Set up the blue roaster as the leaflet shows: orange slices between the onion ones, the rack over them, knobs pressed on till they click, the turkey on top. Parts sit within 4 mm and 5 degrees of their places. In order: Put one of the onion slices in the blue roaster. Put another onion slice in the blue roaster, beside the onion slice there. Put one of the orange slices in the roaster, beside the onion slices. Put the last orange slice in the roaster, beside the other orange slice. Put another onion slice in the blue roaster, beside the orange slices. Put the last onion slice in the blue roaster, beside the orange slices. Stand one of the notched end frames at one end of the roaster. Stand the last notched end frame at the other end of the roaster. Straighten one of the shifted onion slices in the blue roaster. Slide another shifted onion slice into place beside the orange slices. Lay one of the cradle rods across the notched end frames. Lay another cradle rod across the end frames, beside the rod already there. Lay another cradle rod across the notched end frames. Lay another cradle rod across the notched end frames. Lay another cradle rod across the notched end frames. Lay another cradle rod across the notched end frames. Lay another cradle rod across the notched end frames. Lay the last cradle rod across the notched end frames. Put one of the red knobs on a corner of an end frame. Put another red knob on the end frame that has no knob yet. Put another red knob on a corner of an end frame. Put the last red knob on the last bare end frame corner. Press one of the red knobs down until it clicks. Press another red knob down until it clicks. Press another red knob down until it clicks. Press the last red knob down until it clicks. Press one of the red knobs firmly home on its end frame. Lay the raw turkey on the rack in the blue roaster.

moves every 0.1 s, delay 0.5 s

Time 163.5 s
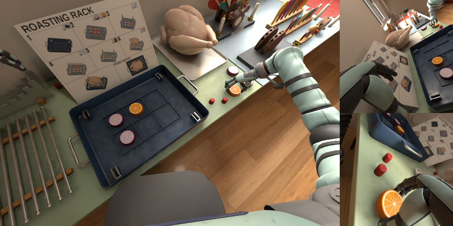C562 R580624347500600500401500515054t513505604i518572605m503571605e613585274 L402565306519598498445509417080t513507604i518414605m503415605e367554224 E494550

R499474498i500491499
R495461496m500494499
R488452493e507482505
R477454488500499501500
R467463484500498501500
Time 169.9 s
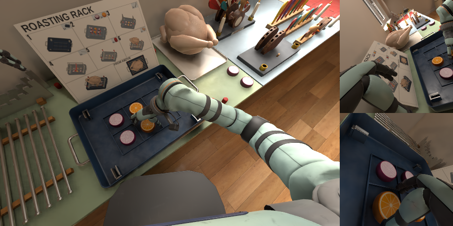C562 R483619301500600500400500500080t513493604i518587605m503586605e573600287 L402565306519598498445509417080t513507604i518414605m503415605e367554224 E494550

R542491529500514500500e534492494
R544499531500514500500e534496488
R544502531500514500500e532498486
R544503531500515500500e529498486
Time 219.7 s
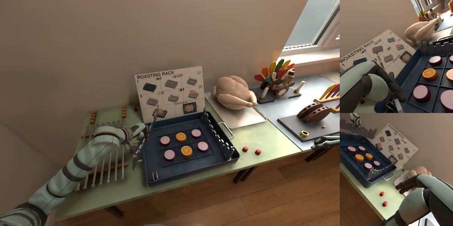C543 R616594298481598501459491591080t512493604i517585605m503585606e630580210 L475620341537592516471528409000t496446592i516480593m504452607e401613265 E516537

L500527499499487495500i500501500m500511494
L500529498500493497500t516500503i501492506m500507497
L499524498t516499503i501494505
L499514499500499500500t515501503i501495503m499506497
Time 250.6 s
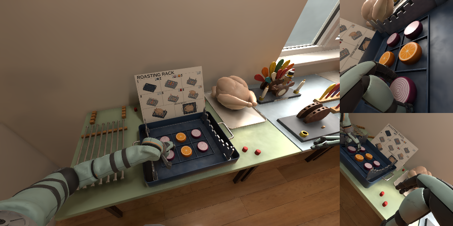C543 R616594298481598501459491591080t512493604i517585605m503585606e630580210 L496651337500600501449500414051t513492605i518429605m504429605e414608289 E516537

Lt500509500i500492500m500492500
Lt500513500i500490501m500488500
Lt500510500i500491500m500491500
hold
Lm500496500
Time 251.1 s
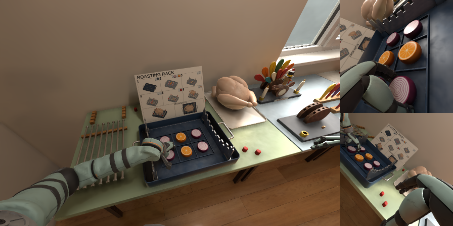C543 R616594298481598501459491591080t512493604i517585605m503585606e630580210 L496652337500600500449500414056t513495605i518426605m504426605e414608289 E516537

hold
L499497501m499496499
L499495500m499495499
L499492500
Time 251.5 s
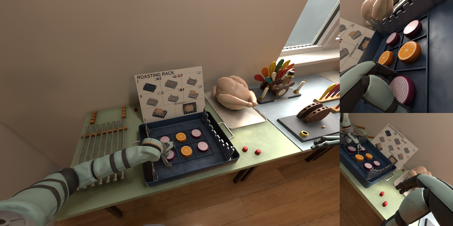C543 R616594298481598501459491591080t512493604i517585605m503585606e630580210 L496652337500600500449500414078t513506604i518415606m504417606e414608289 E516537

L499486500m500498500
L500479499m500501500e498492509
L500473499m500502500e498490511
L499470499
L499471499
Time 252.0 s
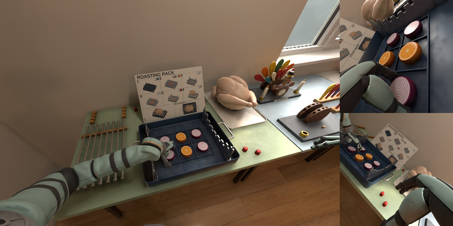C543 R616594298481598501459491591080t512493604i517585605m503585606e630580210 L495651337500600500449500414078t513507604i518418606m504414605e414608289 E516537

L499479499
L499490499
hold
hold
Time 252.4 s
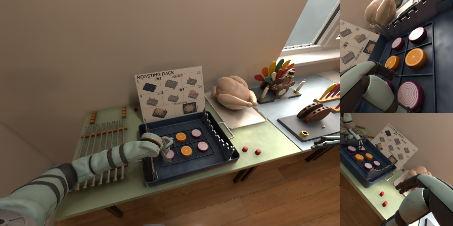C543 R616594298481598501459491591080t512493604i517585605m503585606e630580210 L496643337500600501449500414079t513507604i518418606m503413605e413605292 E516537

hold
L493490501500502500500t500493500i500500499m500507500
L485482504500506500500t500488500i500506499m500512500
L471487508500511500500t500488500i500506499m500513500
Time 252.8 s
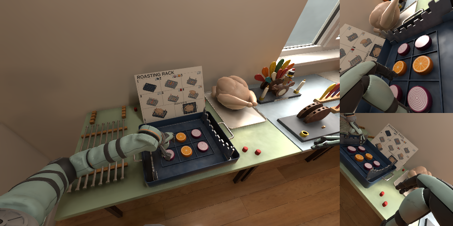C543 R616594298481598501459491591080t512493604i517585605m503585606e630580210 L495634336500600501449500414079t513507604i518418606m503414605e413603295 E516537

L458497511499515500500t500489500i500505499m500512501
L452501512499517500500t500487500i500507499m500512500
L451501513500518500500t500487500i500509499m500512500
L451501513500518500500t500489500i500510500m500512500
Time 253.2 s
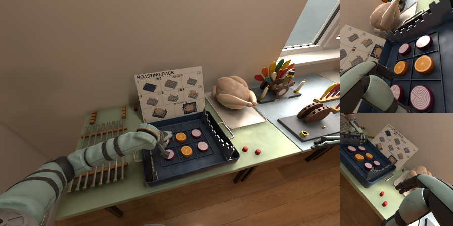C543 R616594298481598501459491591080t512493604i517585605m503585606e630580210 L493632337500600500447500415072t513503605i518419607m503418605e412601295 E516537

L452501513500517500500t500490500i500511500m500505500e477477487
L452500513500517500500t500497500i500512500m500505500e483483488
L452501513500518500500t500497500i500506500m500504500
L452503512500518500500t500500499i500503500m500501500
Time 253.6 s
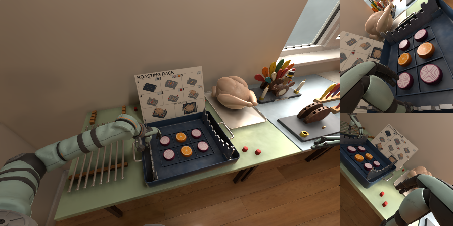C543 R616594297481598501459491591080t512493604i517585605m503585606e630580210 L476630342499600500429499430044t513488605i518429606m503434605e396590292 E516537

L454507511500517500500t500495499i500502499m500501499
L462518510500514500500t500499500i500502500m500501500
L472529507500511500500t500498500i500503500m500502500
L484530503500507501500t500494498i500505499m500503499
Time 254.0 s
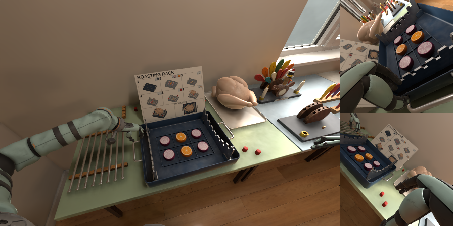C543 R616594298481598501459491591080t512493604i517585605m503585606e630580210 L457631348500600500415500448024t513478605i518441606m503442605e385580286 E516537

L495524500t499500500i500501500m501500500
L500513499i500499500m500499500
Lt500503501
hold
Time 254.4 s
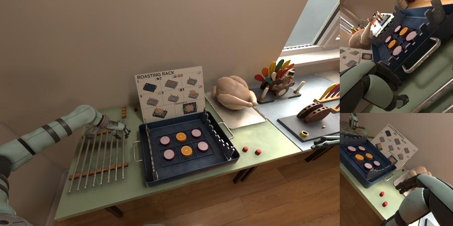C543 R616594298481598501459491591080t512493604i517585605m503585606e630580210 L436637354501600500404501472018t513476604i518445605m503445605e384580284 E516537

hold
hold
L499505499
L499510499
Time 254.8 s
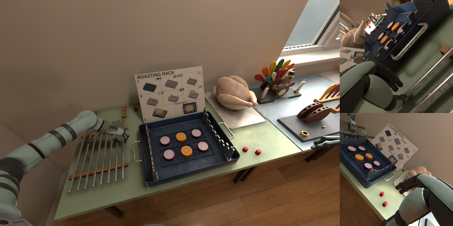C543 R616594298481598501459491591080t512493604i517585605m503585606e630580210 L434646354500600500403500477015t513474604i518447605m504446605e388586284 E516537

L500511500
L500510500
L500506499
hold
hold
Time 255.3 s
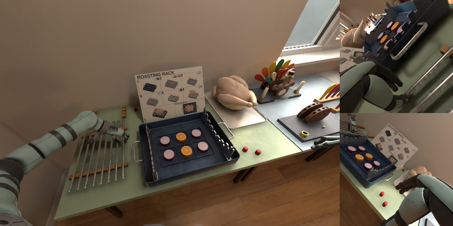C543 R616594298481598501459491591080t512493604i517585605m503585606e630580210 L434647354500600500403500476017t513475604i518446605m503445605e388586285 E516537

hold
Lt500494500i500506499m500506499
Lt500493500i500507498m500507497
Lt501492499i500507498m500507497
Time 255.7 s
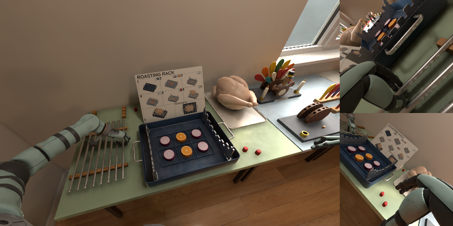C543 R616594298481598501459491591080t512493604i517585605m503585606e630580210 L434652354500600500403500477017t513475604i518446605m503445605e390589285 E516537

Lt501491498i500507497m500507496
Lt501489497
Lt501488496i500507497m501506496
Lt500487496i500507497m501505497
hold
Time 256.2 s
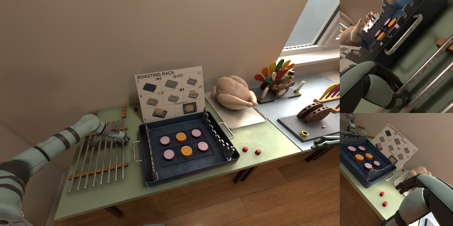C543 R616594298481598501459491591080t512493604i517585605m503585606e630580210 L434652354500600500403500476012t513473604i518449605m503448604e390589285 E516537

hold
hold
hold
L500497499
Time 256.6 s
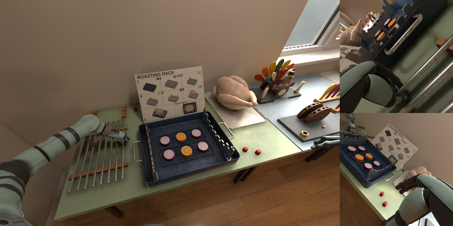C543 R616594298481598501459491591080t512493604i517585605m503585606e630580210 L434652354500600500403500476005t513471605i518453603m503453602e390589285 E516537

hold
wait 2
L501485499
L501470500
L501457499
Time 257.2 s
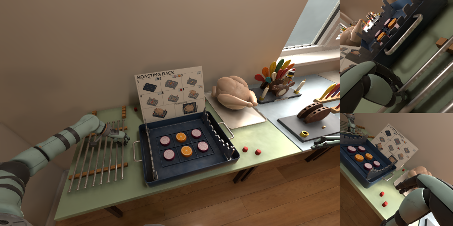C543 R616594297481598501459491591080t512493604i517585605m503585606e630580210 L434652354500600500403500476004t513471605i519454603m504453601e390589285 E516537

L503448499500498500500
L508444499500495500500
L514446500500492499500
L523455501499488499500
L531466500499484499500
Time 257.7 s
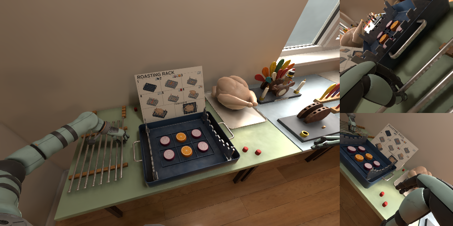C543 R616594297481598501459491591080t512493604i517585605m503585606e630580209 L434648354500600500403500476005t513471605i519454603m504453601e388586284 E516537

L534479500500481499500
L534491500500481499500
L534499500500481499500
L534502500500481499500
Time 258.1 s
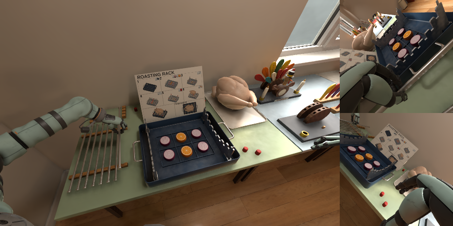C543 R616594298481598501459491591080t512493604i517585605m503585606e630580210 L438624355500600501405500469004t513471605i519454603m504453601e382573285 E516537

L534503500500481499500
L534504500500481499500
L534504500500481499500
L534504501501481499500
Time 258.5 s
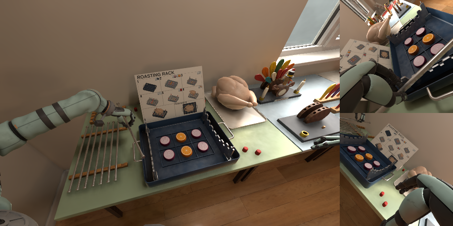C543 R616594298481598501459491591080t512493604i517585605m503585606e630580210 L452615355500600499416500445004t513471605i519454603m504453601e383568289 E516537

L534504501501481499500
L534504500500481499500
L534503500500481500500
L534504500500481500500
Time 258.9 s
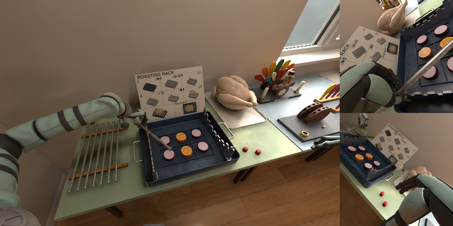C543 R616594297481598501459491591080t512493604i517585605m503585606e630580210 L467617355501600499436500423004t513471605i519454603m504453601e390573296 E516537

L534504500500481500500
L534504499500481499500
L534504499500481499500
L534505500500482500500
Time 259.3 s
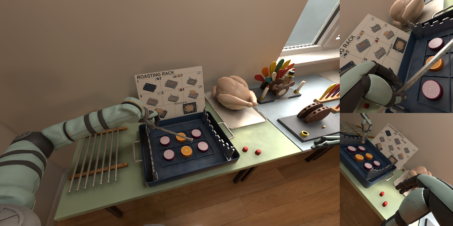C543 R616594297481598501459491591080t512493604i517585605m503585606e630580209 L480619356503600499458501409004t513471605i519454603m504453601e403581304 E516537

L533508500500482500500
L530513499500483500500
L519519499501489500500
L507521499501495500500
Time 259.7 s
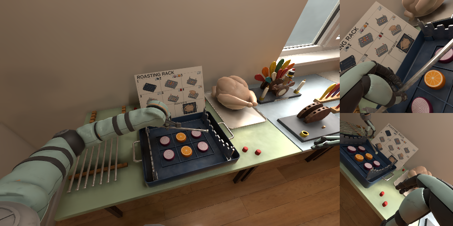C543 R616594297481598501459491591080t512493604i517585605m503585606e630580209 L497622357504600500489500401004t513471605i519454603m504453601e421587310 E516537

L500513498
hold
hold
L499499499
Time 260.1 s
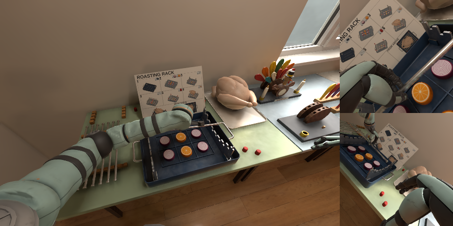C543 R616594297481598501459491591080t512493604i517585605m503585606e629580209 L512627357504600500517500401004t513471605i519454603m504453601e442592312 E516537

hold
L499499499
L499504500499497501500
L499511500499495502500
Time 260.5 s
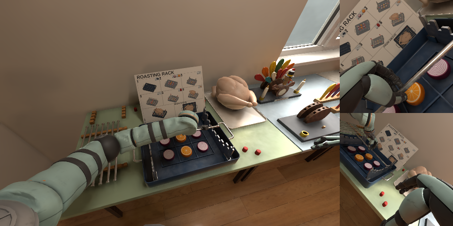C543 R616594297481598501459491591080t512493604i517585605m503585606e630580209 L514633357504600501521501402004t513471605i519454603m504453601e445594310 E516537

L499514500500496502500
L499515499500498501500
L499514499500499500500
L499512499
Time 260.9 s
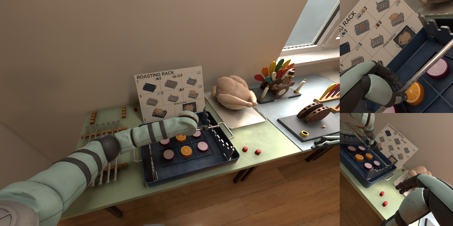C543 R616594297481598501459491591080t512493604i517585605m503585606e629580209 L514633357504600501521501402004t513471605i519454603m504453601e445594310 E516537

L499506499
L499500499
hold
hold
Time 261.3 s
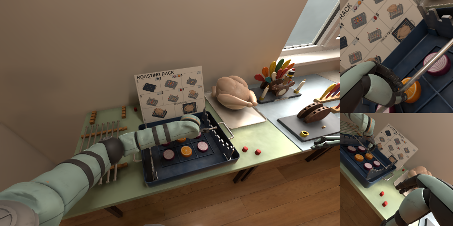C543 R616594297481598501459491591080t512493604i517585605m503585606e629580209 L514640357501600500526500404004t513471605i519454603m504453601e448596309 E516537

Lt500494498i500503499m500502499
Lt501500500i500500501m500501500
L499496499t500501500i500499500m500499500
L499492499t500501500i500499500m500498500
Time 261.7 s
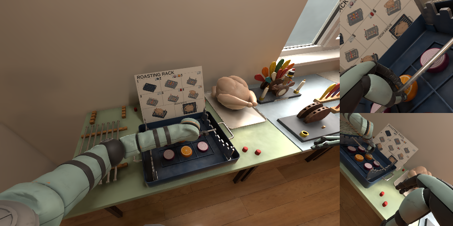C543 R616594297481598501459491591080t512493604i517585605m503585606e630580209 L514644358501600501527500404004t513470605i519454603m504453601e449597308 E516537

L498479499t500502500i500498500m500498500
L495466497500502500500i500498500m500498500
L483466493500508500500t500504500i500497501m500497502e477492506
L472474490500513500500i499497501
L465486488500516501500i499497502m500497503
L462496487499517501500i499497501
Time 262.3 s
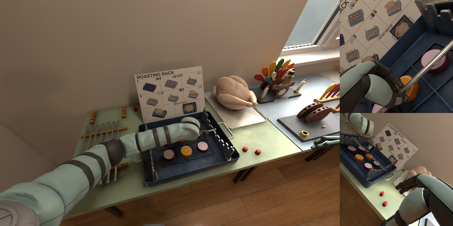C543 R616594297481598501459491591080t512493604i517585605m503585606e629580209 L514642357501600500527500404008t513473605i519452603m504452601e449597308 E516537

L462500486499518500500m500498501
L462501486500518500500
L462501486500518501500
L462500488499518501500
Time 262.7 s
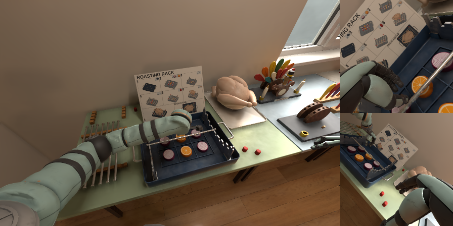C543 R616594297480598501459491591080t512493604i517585605m503585606e629580210 L507629355502600501516501401014t513476605i519449604m504448603e438594310 E516537

L462500490499518500500i500499500
L463501491499518500500
L464501493500518500500
L464501496500518500500
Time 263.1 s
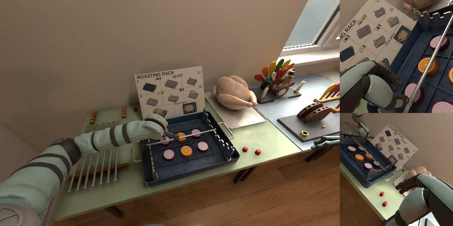C543 R616594297481598501459491591080t512493604i517585605m503585606e630580209 L492629349501600501489501401018t513476605i518446605m504446605e416591305 E516537

L465500498499518500500
L466500499499518500500
L466501501500518500500
L467501503500518500500
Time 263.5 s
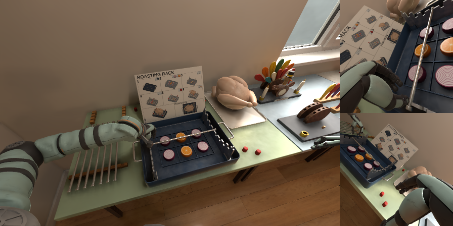C543 R616594298481598501459491591080t512493604i517585605m503585606e630580210 L474630345500600500460500409018t513476605i518445605m504446605e396583297 E516537

L467500505499518500500
L467500507500518500500
L468500509500518500500
L469500509500518501500
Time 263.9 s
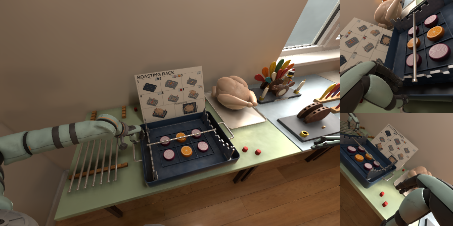C543 R616594298481598501459491591080t512493604i517585605m503585606e630580210 L459630344500600500436500423018t513477605i518445605m504446605e384570289 E516537

L469501508500518500500
L470505507500518500500
L474517507500516500500
L479529505500512500500
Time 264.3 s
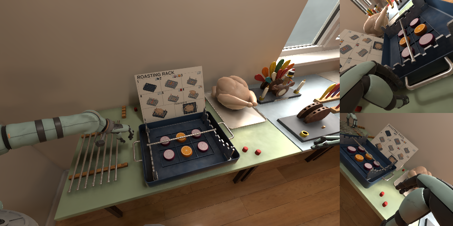C543 R616594298481598501459491591080t512493604i517585605m503585606e630580210 L444631347500600500418500443018t513477605i518445605m504446605e379560285 E516537

L487530502501507500500
L496524500501503501500
L499513499
hold
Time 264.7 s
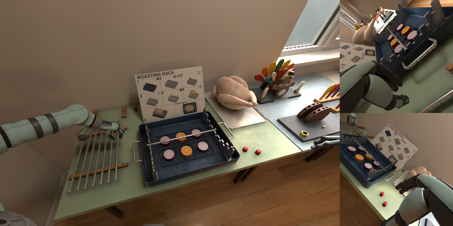C543 R616594298481598501459491591080t512493604i517585605m503585606e630580210 L431634351500600500405500467018t513477605i518445605m504446605e379563284 E516537

hold
hold
L501505499
L501511500
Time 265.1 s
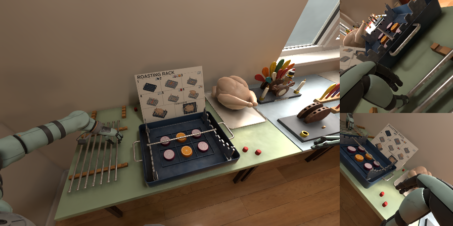C543 R616594298481598501459491591080t512493604i517585605m503585606e630580210 L426645352501600500403501476018t513477605i518445605m504446605e383573285 E516537

L500512500
L500510500
L501505499
hold
